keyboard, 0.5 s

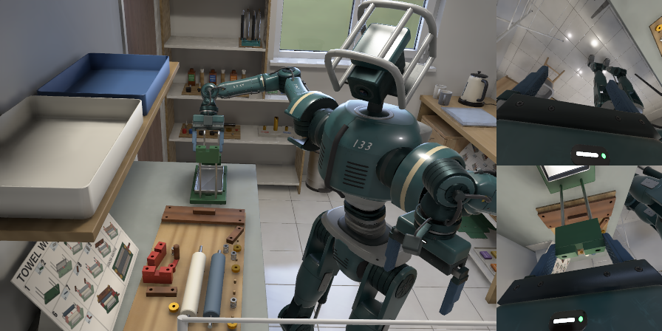R -119 657 1367, 2 84 -55, 100 0 3, 84. L 322 517 554, 0 100 0, -53 0 85, 110. Base. Camera 887, 2 47 88, 100 -4 0

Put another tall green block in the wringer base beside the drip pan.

R> f9 x10
